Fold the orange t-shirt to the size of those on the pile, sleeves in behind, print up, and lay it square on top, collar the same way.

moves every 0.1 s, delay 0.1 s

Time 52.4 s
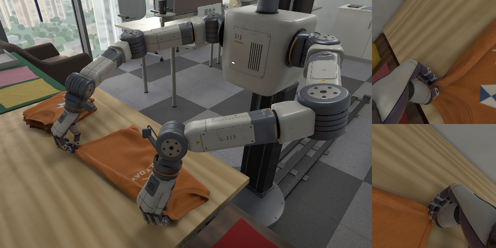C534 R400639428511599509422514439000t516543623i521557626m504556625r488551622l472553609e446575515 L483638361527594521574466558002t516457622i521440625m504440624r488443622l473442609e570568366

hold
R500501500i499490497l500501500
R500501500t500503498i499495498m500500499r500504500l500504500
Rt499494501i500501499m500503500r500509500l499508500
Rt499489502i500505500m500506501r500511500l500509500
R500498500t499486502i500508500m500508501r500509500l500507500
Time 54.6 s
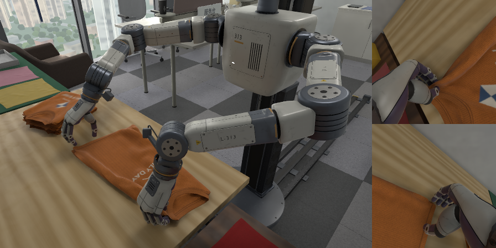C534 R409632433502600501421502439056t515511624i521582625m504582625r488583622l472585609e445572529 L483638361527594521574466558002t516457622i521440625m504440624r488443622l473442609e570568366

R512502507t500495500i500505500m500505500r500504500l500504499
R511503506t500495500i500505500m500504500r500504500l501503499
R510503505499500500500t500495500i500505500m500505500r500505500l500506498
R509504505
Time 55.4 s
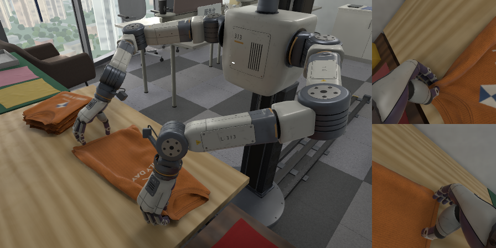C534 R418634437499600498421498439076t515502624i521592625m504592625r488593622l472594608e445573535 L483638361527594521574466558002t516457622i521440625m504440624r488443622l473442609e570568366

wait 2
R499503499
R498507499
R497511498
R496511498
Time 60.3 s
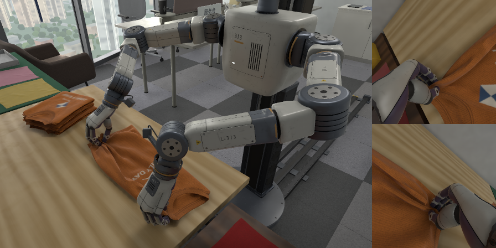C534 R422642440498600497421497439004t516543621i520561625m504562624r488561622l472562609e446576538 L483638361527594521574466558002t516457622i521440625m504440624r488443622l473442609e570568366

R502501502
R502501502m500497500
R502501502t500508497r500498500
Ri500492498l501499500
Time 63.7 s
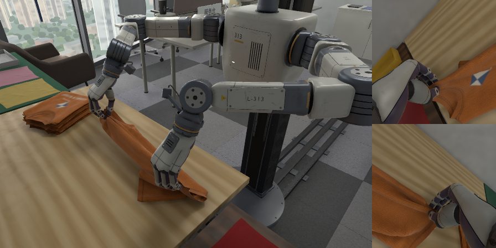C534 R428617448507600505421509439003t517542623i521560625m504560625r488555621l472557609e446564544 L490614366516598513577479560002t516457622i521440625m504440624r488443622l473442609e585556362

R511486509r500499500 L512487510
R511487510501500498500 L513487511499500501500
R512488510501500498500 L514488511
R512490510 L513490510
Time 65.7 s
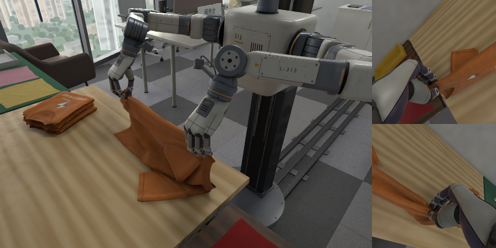C534 R446604462514598511422517440003t517542623i521560625m504560625r488555622l472557609e448559554 L509601381514598511578482561002t516457622i521440625m504440624r488443622l473442609e600550360

hold
hold
hold
R499498499501500498500 L498496498501500499500
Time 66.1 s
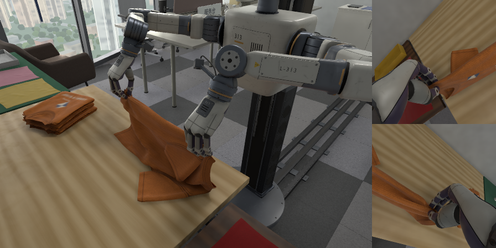C534 R446604462514598511422517440003t517542623i521560625m504560625r488555622l472557609e448559554 L509601381514598511578482561002t516457622i521440625m504440624r488443622l473442609e600550360

R497496498502500497500 L497492497502500498500
R495496497503500496500 L495490495503500496500e494492501
R495497496503500496500 L494493495503500496500
R495499496503500496500 L493495495503500496500
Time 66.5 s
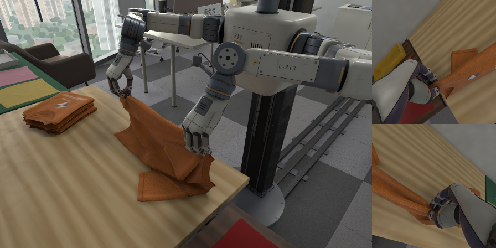C534 R445603461517598513423521440003t517542623i521560625m504560625r488555622l472557609e448559553 L508599380517598514577479560002t516457622i521440625m504440624r488443622l473442609e598549361

R494500496503500496500i499491497 L493498495503500496500
R493503496504500496500 L492500493503501496500
R493506495504500496500 L491503492503500497500
R493511494503500496500 L489507491502500497500
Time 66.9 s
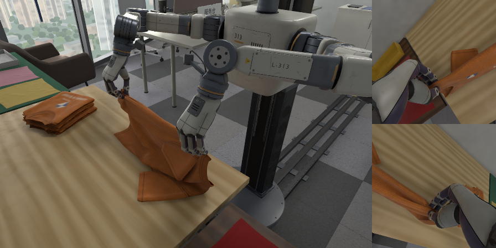C534 R443603460522596516424527441003t517542623i521560625m504559624r488555622l472557609e447558549 L506598378521596517576473559002t516457622i521440625m504440624r488443622l473442609e594548361

R492516494503500496500 L488510490502500497500
R491520493503500496500 L487512489502500497500
R491522493503500496500 L486514489502500497500
R491521493503500496500 L487515489502500497500
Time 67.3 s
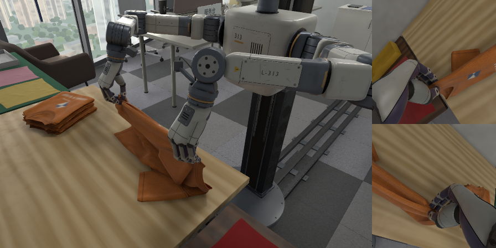C534 R440608457528594521426535443003t517542623i521560625m504559624r488555622l472557609e446560545 L501601375526594521575467558002t516457622i521440625m504440624r488443622l473442609e589549362

R492521494503500497500 L487516490502500498500
R492519494502500498500 L489516491
R493518494 L489516492e489504502
R492518494 L490518492500500500500
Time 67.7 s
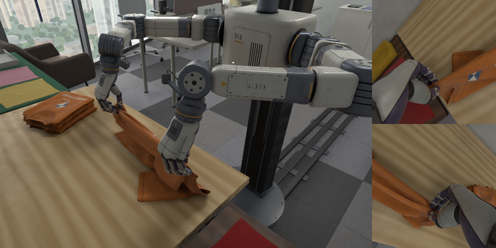C534 R437616455532591525428541444003t517542623i521560625m504559624r488555622l472557609e445563540 L496607371529593523573463557002t516457622i521440625m504440624r488443622l473442609e583552362

R492519494501500500500 L490519492
R493519494 L491521492
R493518494 L491521492
R492516494500500500500 L491520492
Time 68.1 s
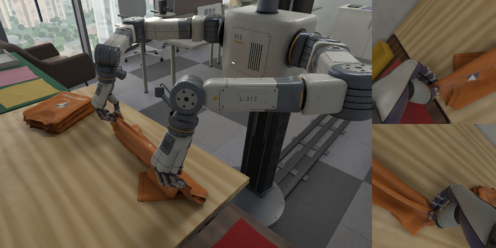C534 R434622453533591526428542444003t517542623i521560625m504559624r488555622l472557609e445566537 L493613368529593523573463557002t516457622i521440625m504440624r488443622l473442609e579555363

R492514494500500499500e500503493 L491518493
R492512494e500502493 L491518493
R492511494e500503492 L491517493
R492511493e500504491 L492518493
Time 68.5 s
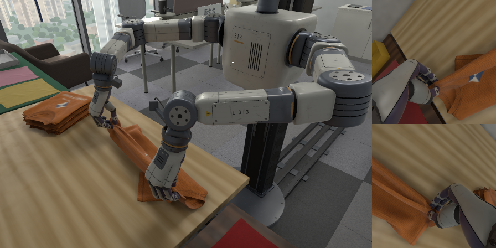C534 R431629450534590526429543445003t517542623i521560625m504559624r488555622l472557609e445568534 L488622365529593523573463557002t516457622i521440625m504440624r488443622l473442609e575559364

R492509493 L492516493
R491509493 L492516494
R492508493 L492514494
R491507494 L492512494
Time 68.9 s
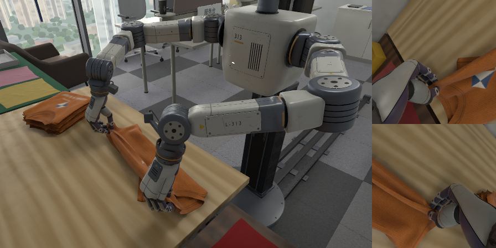C534 R428633448534590526429543445003t517542623i521560625m504559624r488555622l472557609e445569530 L485628362529593523573463557002t516457622i521440625m504440624r488443622l473442609e572563365

R491506494 L493511494
R491505493 L494509494
R492504492 L494508495
R491504493499500501500 L494508496
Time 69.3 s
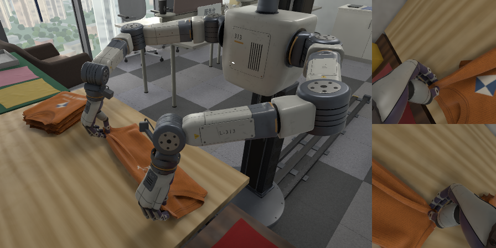C534 R425635446534590526429543444003t517542623i521560625m504559624r488555622l472557609e445571527 L483632360529593523573463557002t516457622i521440625m504440624r488443622l473442609e569565367

R491505493 L494507496
R491504493 L494506496
R491503493500500501500 L494505495
R491503493 L495505496
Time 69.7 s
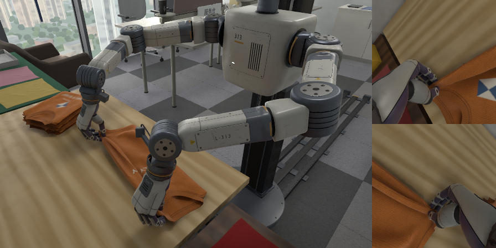C534 R421637442533591525428542444003t517542623i521560625m504559624r488555622l472557609e445572523 L480635359529593523573463557002t516457622i521440625m504440624r488443622l473442609e566567368

R491503493 L496505496
R491502493 L496504497
R492501493499500501500 L496502497
R494500495
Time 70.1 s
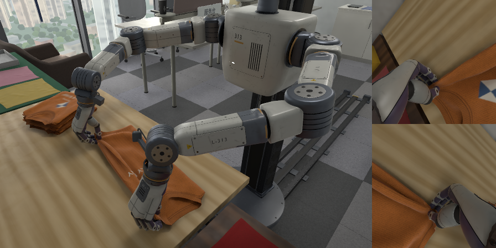C534 R417638440533591526428541444003t517542623i521560625m504559624r488555622l472557609e445572519 L478637357529593523573463557002t516457622i521440625m504440624r488443622l473442609e564569369

L499500499
hold
hold
hold
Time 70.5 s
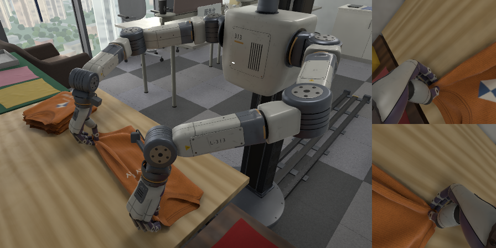C534 R416638438532592525428540444003t517542623i521560625m504559624r488555622l472557609e446572518 L477638357529593523573463557002t516457622i521440625m504440624r488443622l473442609e563569370

hold
R498500499t500511496 L499499499
R497499498t499503499i500496499m500499500r500504500l500503500 L498499498t500499500i500503499m501500500r500497500l499497500
R497498497t499492501i500502500m500504501r500508500l500507500 L497498498t499509502i500498500m500497501r500493500l500493500
R497498498t498488502i500505500m500505501r500509500l499509500 L497499498t499515502i500494500m500494501r500491500l500490500
R497498498t499484501i500508500m500508500r500510500l500510500 L497499498t499518502i500491501m500493501r500492500
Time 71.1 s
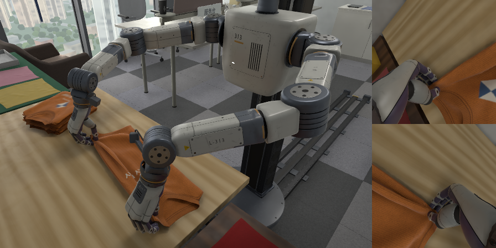C534 R415638438532591525428540444008t516538623i521561625m504561625r488560621l472561609e446572517 L477637356529593523573463557007t516461623i521440625m504438625r488439622l472437609e562569370

R498498498t499490501i500505500m500504500r500505500l500505500 L497499498t500511501i500494501m500496500l500495500
R498498498t500492500i500506500m500506500r500506500l501506500 L498499498t500507500i500495500m500496500r500495500l500495500
R498499498i500504500r500504500l500505500 L498499498t500504500i500496500m500495500r500495500l500494500
R497499498t500495500i500505500m500505500r500506500l500506500 L498498498t500504500i500495500m500495500r500495500l500495500
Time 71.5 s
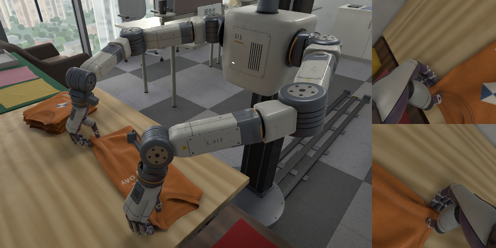C534 R414637437532591525428540444029t515525625i521568625m504568625r488568622l472570610e446572516 L476637355529593523573463557029t515475624i521431625m504432625r488431622l473429610e561569371

R498498498t500496500i500504500m500504500r500505500l500505500 L497497498t500505500i500495500m500495500r500495500l500495500
R498492499498499502500t500496500i500504500m500504500r500504500l500504500 L498492498499500501500r500496500
R499487499497498504500t500496500i500505500m500505500r500504500l500504500 L498486499497500503500t500505500i500495500m500495500r500495500l500495500e505490496
R499481500495497506500t500496500r500503500l500504500e497493514 L499480500495500506500t500504500r500496500e512485492
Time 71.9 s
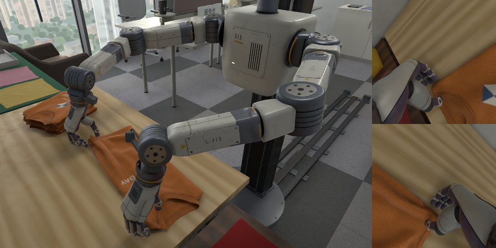C534 R413635436530592524428538443039t515520624i521574625m504574625r487574622l472576610e446572515 L475635354528593522574464557039t515480624i521426625m504426625r488425622l472423610e560569371

R500479500494497507500t500495500i500504500m500504500r500504500l500505500e497490517 L500477501495500507500t500505500i500495500m500495500r500495500l500495500
R501476500493495507500i500503500m500503500r500503500 L501475503495500507500r500497500
R503479499492492507500t500496500i500504500m500504500r500505500l500504500 L504477505494500507500t500504500i500496500m500496500r500496500l500496500
R505478497492489507500 L507476509494500507500
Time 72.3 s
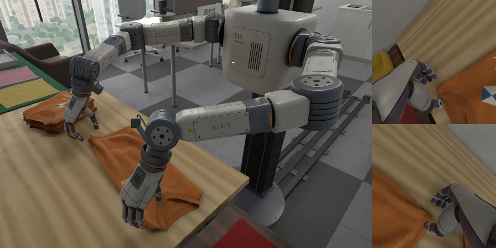C534 R413627436520596518428527436048t515515624i521578625m504578625r487579622l472581610e445568521 L474626355520597516577475559050t515485624i521421625m504421625r488420622l472418610e565563368

R508478496492488507500t500496500i500504500m500504500r500504500l500503500 L511477513494500508500t500504500i500497500m500497500r500497500l500497500
R512478494492488506500 L515478518494500508500r500498500
R515480493492489505500t501496500i500503500m500503500r500503500l500503500 L518480521495500507500t500503500i500497500m500497500r500497500l500497500e528486492
R516483492493489505500i500502500 L519483524495500506500
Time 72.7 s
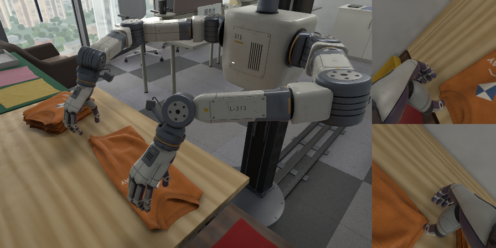C534 R415619434509599509437513423056t514511625i521583625m504583625r487583622l472585610e444566528 L479617360509599507578488561057t515489624i521418625m504417625r488417622l472414610e575558364

R515486492494490505500t500497500i500503500m500503500r500503500l500502500 L519486524496500506500t500503500i500497500m500497500r500497500l500498500
R515488492494491505500i500502500 L518489523496500505500
R514490493495493504500t500499500r500501500 L517491519497500504500i500499500m500499500r500499500
R509494496497496502500 L511495512l500499499
